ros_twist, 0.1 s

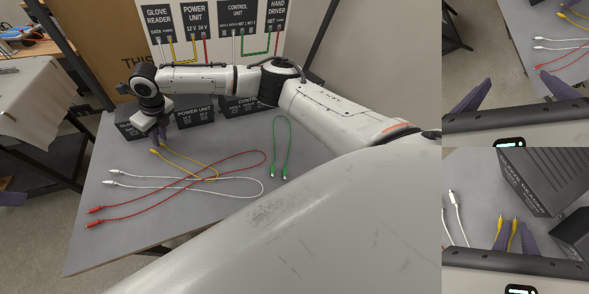R 567 -7 31, 22 14 -97, 54 -84 0, 26. L 435 325 172, 23 -11 -97, -42 -91 0, 128. Base. Head -29 52. Camera 136 -36 454, 54 -29 -79, -48 -88 0

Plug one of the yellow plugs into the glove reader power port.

right_twist: {linear: {x: -0.001, y: 0.001, z: -0.046}, angular: {x: -0.03, y: 0.01, z: 0.07}}
right_gripper: {position: 0.026}
left_twist: {linear: {x: 0.000, y: 0.000, z: 0.000}, angular: {x: 0.00, y: 0.00, z: 0.00}}
left_gripper: {position: 0.128}
cmd_vel: {linear: {x: 0.000, y: 0.000}, angular: {z: 0.00}}
head: {pan: 0.00, tilt: 0.00}
